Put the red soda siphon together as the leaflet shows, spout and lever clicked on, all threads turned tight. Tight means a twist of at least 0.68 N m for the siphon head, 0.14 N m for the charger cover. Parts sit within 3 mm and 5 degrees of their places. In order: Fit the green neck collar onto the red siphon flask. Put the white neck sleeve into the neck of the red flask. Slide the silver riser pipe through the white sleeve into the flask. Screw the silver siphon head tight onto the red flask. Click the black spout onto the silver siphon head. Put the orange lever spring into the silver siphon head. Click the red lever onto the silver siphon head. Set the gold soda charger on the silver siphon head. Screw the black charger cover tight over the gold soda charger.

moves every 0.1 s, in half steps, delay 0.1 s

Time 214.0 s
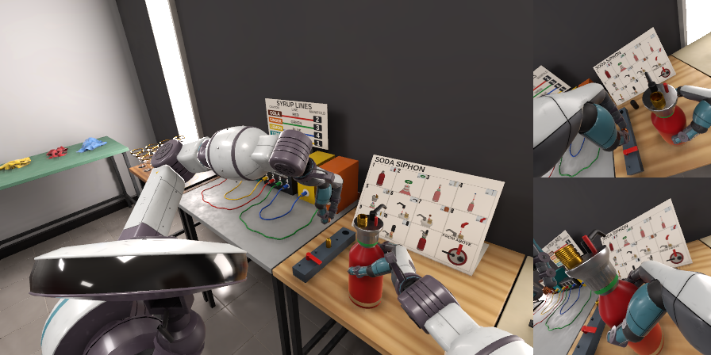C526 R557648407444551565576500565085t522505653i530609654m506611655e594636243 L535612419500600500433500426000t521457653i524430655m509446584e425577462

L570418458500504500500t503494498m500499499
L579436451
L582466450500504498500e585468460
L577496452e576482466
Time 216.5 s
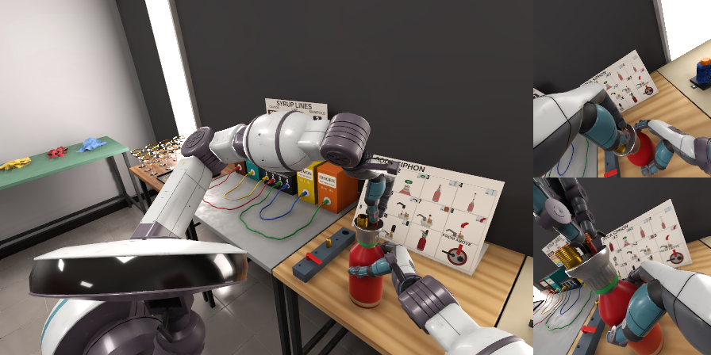C526 R557648407444551565576500565085t522505654i530610654m506611654e594636243 L559607403500600500430500428000t522457653i525430656m509445583e449572453

L500512500
L500512500
L500510500
L500506500
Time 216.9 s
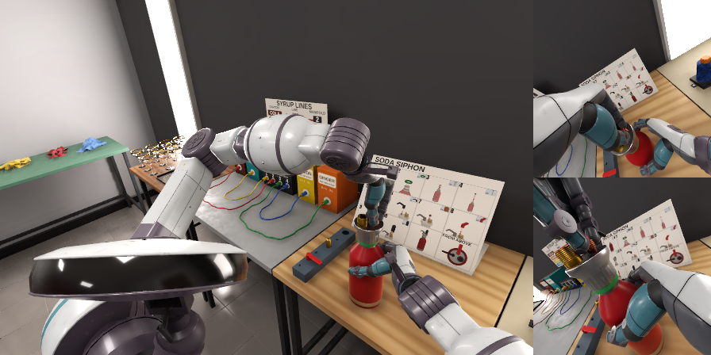C526 R557648407444551565576500565085t522505654i530610654m506611654e594636243 L559609403500600500430500428000t522457653i525430656m509445583e449573453

Rt501531498 L500504502
L500504502
L500504500
hold
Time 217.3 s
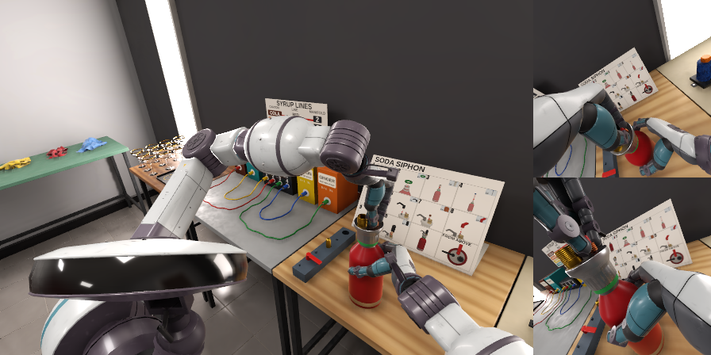C526 R557648407444551565576500565085t522505653i530610654m506611654e594636243 L559610403500600500430500428000t522457654i525430656m509445583e449574454

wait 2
Lt500498499i500502499
Lt500501500i500499500
hold
Lt500501500i500499500
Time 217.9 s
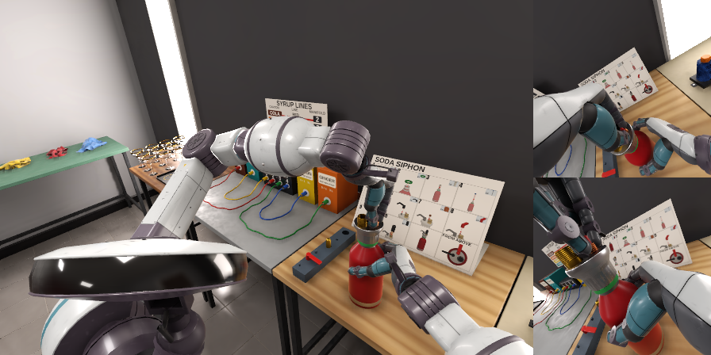C526 R557648407444551565576500565085t522505653i530610654m506611654e594636243 L559610403500600500430500428001t521459654i524429655m509445583e449574454

Li500499500
Lt501502500i500497500
Lt500505500i499494500m500500502
Lt500504500m500501506
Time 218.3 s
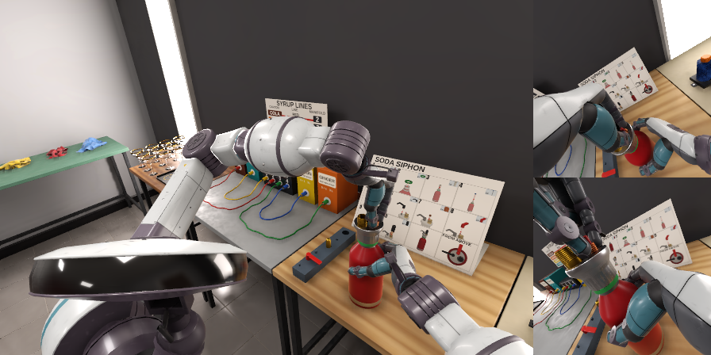C526 R557648407444551565576500565085t522505653i530610654m506611654e594636243 L559610403500600500430500428004t522460654i524427655m509445583e449574454

Lt500502500m500500503
Lt500499500m500500503
Lt500498500m500500503
hold
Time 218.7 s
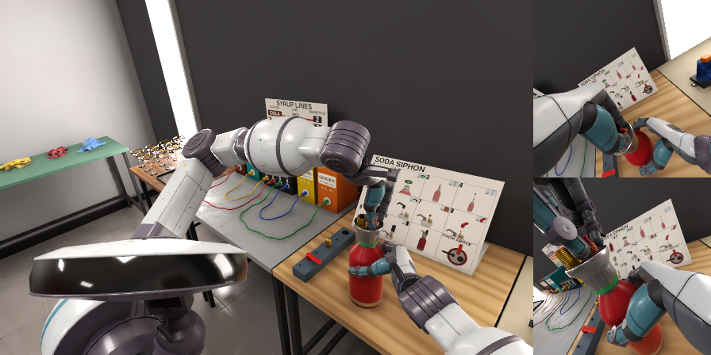C526 R557648407444551565576500565085t522505653i530610654m506611654e594636243 L559610403500600500430500428009t522463654i524422655m509445588e449574454

Lm500500503
Lm499500503
hold
L500492500t500501500i500499500
L500472500t500504500i500496500e498482492
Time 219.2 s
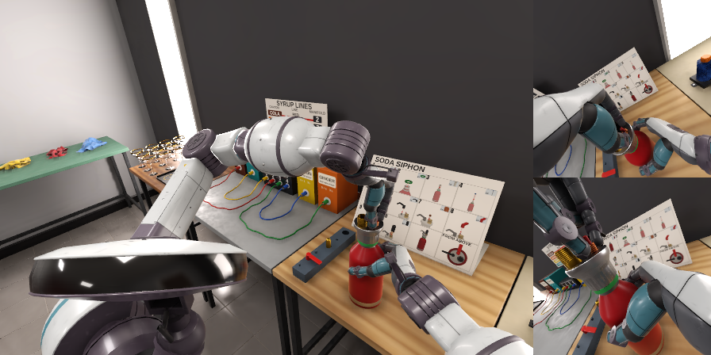C526 R557648407444551565576500565085t522505653i530610654m506611654e594636243 L559610403500600500430500428007t522462654i524422655m508446593e449574454

L495450505e491470488
L482432517500502502500
L463440534
L441472554500502502500
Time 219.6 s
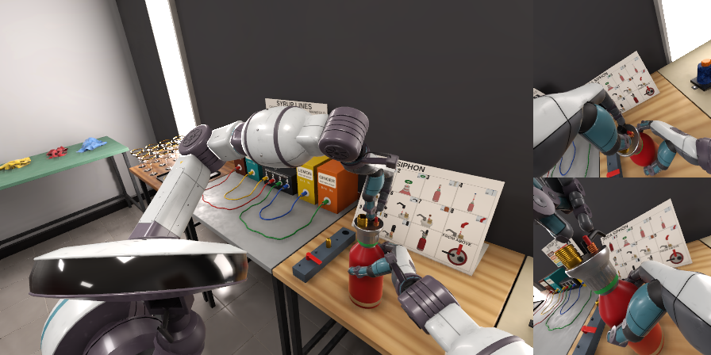C526 R557648407444551566576500565085t522505653i530610654m506611654e594636243 L557599405499600500430499429013t521465654i524419655m508446593e445569453

L430520565502502501500i499500499e420528536
L434556564502502501500e417540539
L442576556503504503500
L448586548i500499500
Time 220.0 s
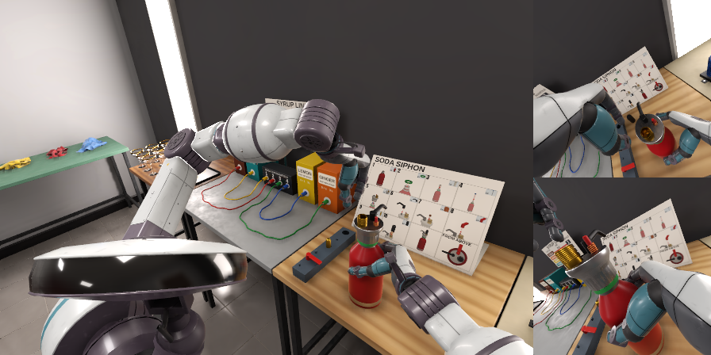C526 R557648407444551565576500565085t522505653i530610654m506611654e594636243 L544604418499600501429500430013t521465654i523419655m508446593e429576461

L448588548501502504500
L448588548500502502500e428554526
L449586550502502501500e427548520
L446584549503502503500
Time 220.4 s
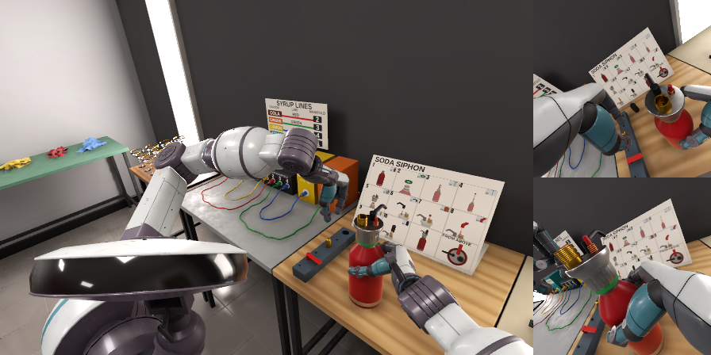C526 R557648407444551566576500565085t522505653i530610654m506611654e594636243 L534622428497600502428500431013t521465654i523419655m508446593e415588466

L446586549503504503500
L448586548
L452586545502502501500e432550507
L462580536e445542503
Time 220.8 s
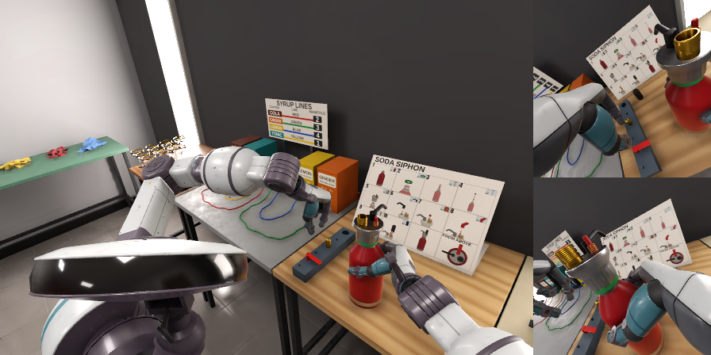C526 R557648407444551566576500565085t522505653i530610654m506611654e594636243 L523639438496600504426500433013t521465654i523419655m508446593e401599469

L475566523500502502500e461530501
L486548512
L497526503
L500512500
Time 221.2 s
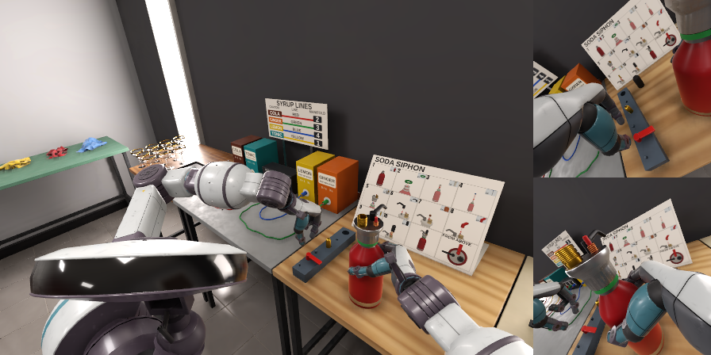C526 R557648407444551565576500565085t522505653i530610654m506611654e594636243 L518652442495600505425499433013t521465654i523419655m508446593e395604469

hold
hold
hold
hold
L501522498502502500500
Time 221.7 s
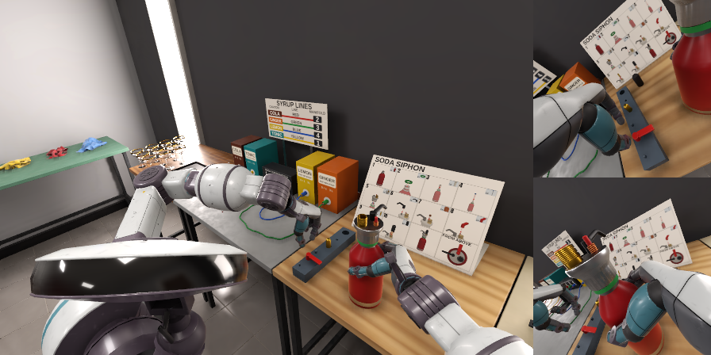C526 R557648407444551565576500565085t522505653i530610654m506611654e594636243 L518652442495600505425499433013t521465654i523419655m508446593e395604470

L503546495502504500500
L501560496
L500556500
L498546500e497512503
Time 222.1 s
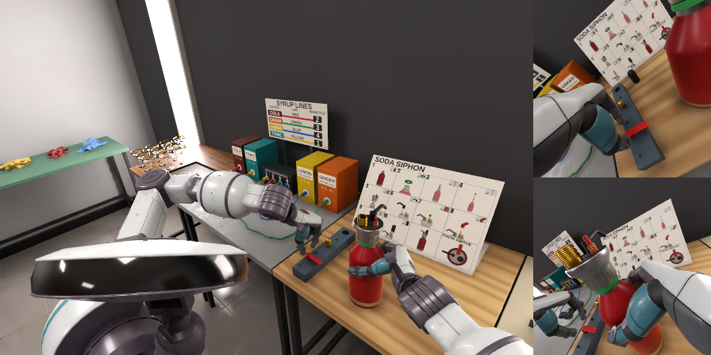C526 R557648407444551565576500565085t522505653i530610654m506611654e594636243 L519662442495600506424500435013t521465654i523419655m508446593e396609470

L498534500e496506501
L500516500e498502500
Le498508500
hold
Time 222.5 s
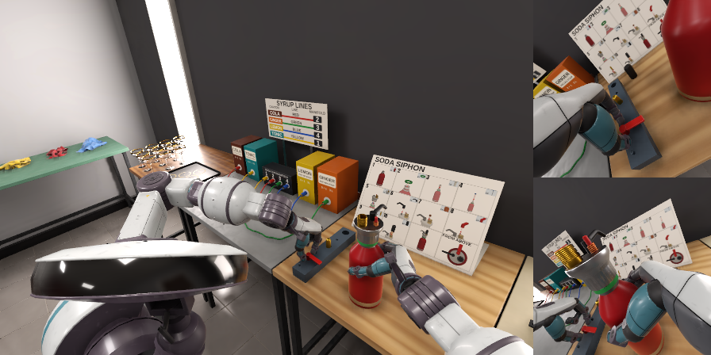C526 R557648407444551565576500565085t522505653i530610654m506611654e594636243 L519667442495600506424500435013t521465654i523419655m508446593e395610470

hold
hold
Lt500497500i500501500
L501500498t500494500i500504501
hold
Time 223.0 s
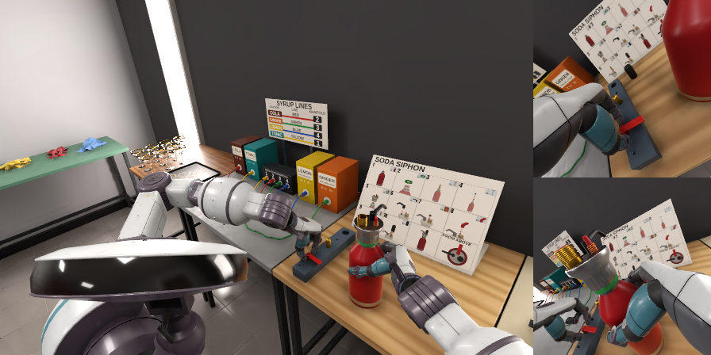C526 R557648407444551565576500565085t522505653i530610654m506611654e594636243 L519667442495600506424500435010t522463654i523419655m508446593e395610470

Lt500494500i501505500
Lt500495500i501507500
Lt500498500i501507500
Lt500496498i500506498
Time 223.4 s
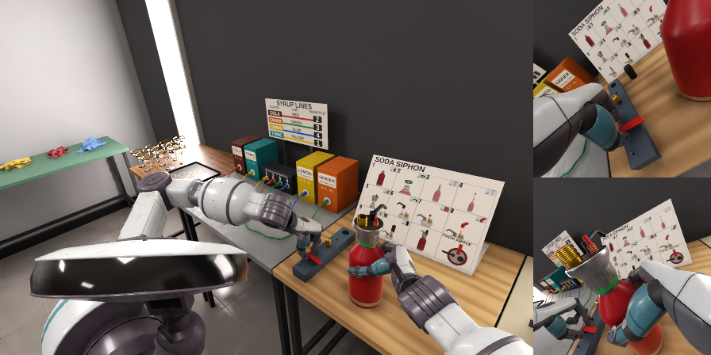C526 R557648407444551565576500565085t522505653i530610654m506611654e594636243 L519667442495600506424500435004t521459654i524424656m508446593e396610470

Lt501488496i502512495m501500497
Lt502481493i503517493m501501496
Lt502480493i503518493
Lt502481494m500500496
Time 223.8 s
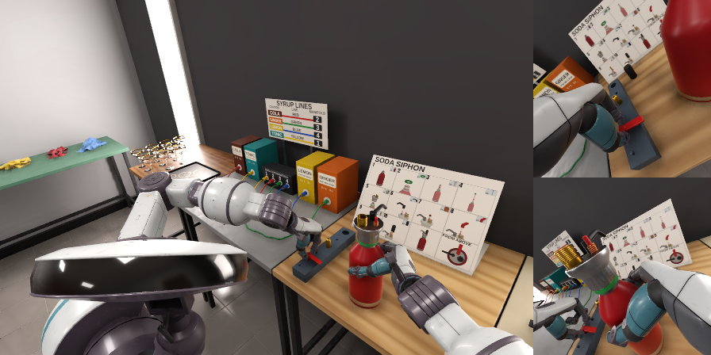C526 R557648407444551565576500565085t522505653i530610654m506611654e594636243 L519667442495600506424500435001t521457653i524425655m509446589e396610470

Lm500500496
Lm500500496
Lm500500496
hold
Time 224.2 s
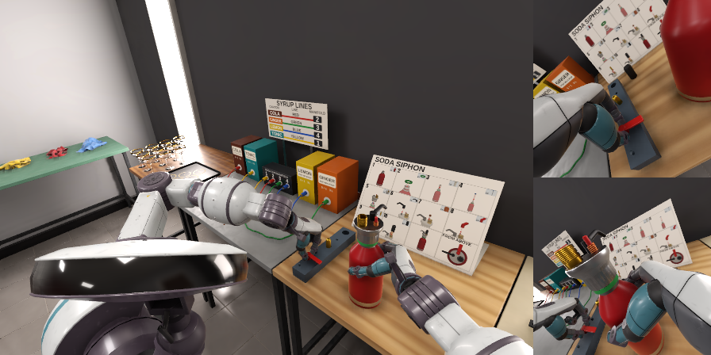C526 R557648407444551565576500565085t522505653i530610654m506611654e594636243 L519667442495600506424500435001t521457653i524425655m509446584e396610470

L502488500m500500496
L502468500
L502448500m500499497
L500438500e499472496
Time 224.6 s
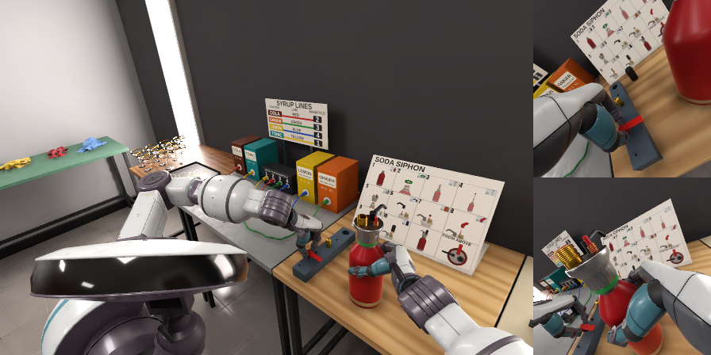C526 R557648407444551565576500565085t522505653i530610654m506611654e594636243 L519661441495600506424500435001t521457653i524425655m509446580e396609470

L503434497e503468497
L509430494t503482494i503518494m500499499e510468498
L515424486498500500500e522464497
L523414478498500500500e534458496
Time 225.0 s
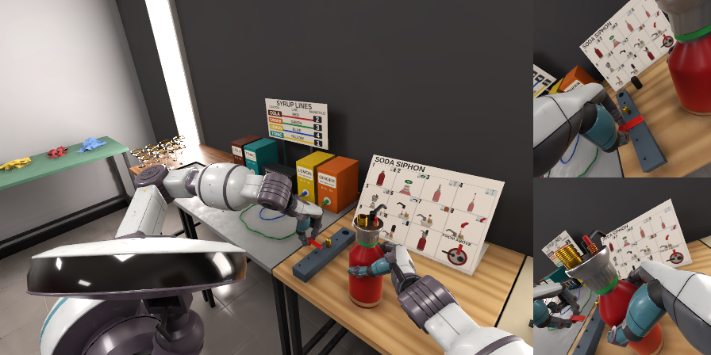C526 R557649407444551566576500565085t522505654i530610654m506611654e594636243 L520648440495600505424500435002t521457653i524425655m509444579e398602469

L533400469498500499500e546446493
L537402466e550450494
L537400466498500499500e549446490
L535402467e549446488
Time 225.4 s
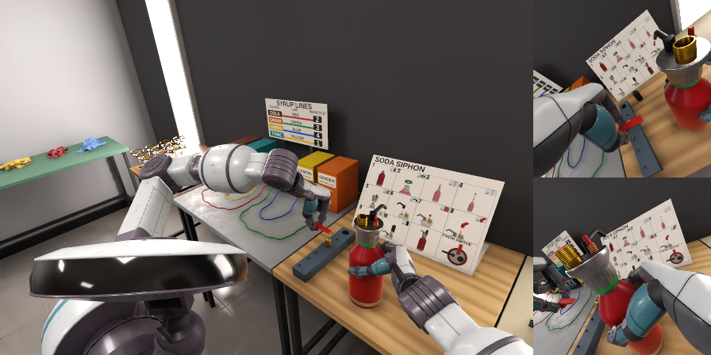C526 R557648407444551566576500565085t522505653i530609654m506611654e594636243 L527628434496600504424500435002t522457653i524425655m509444579e407592468

L535402467498500499500e549444483
L537400466e551446481
L541402465500500498500e552446479
L544408460500500498500e558446475
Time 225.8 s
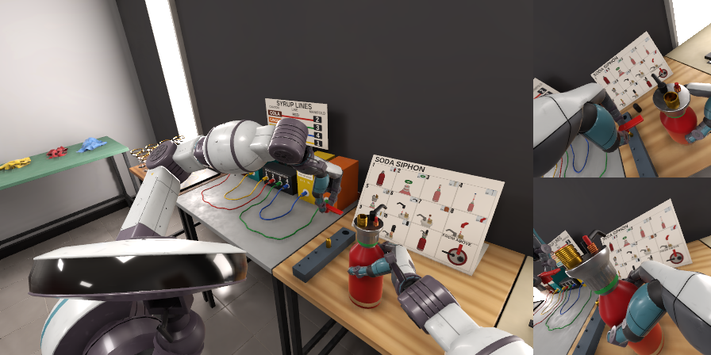C526 R557648407444551566576500565085t522505653i530610654m506611654e594636243 L534608427497600503424500435002t522457653i524425655m509444579e418580464

L552422452498500499500e565450473
L564440441497500497500e575452469
L574464432
L579482427500500498500
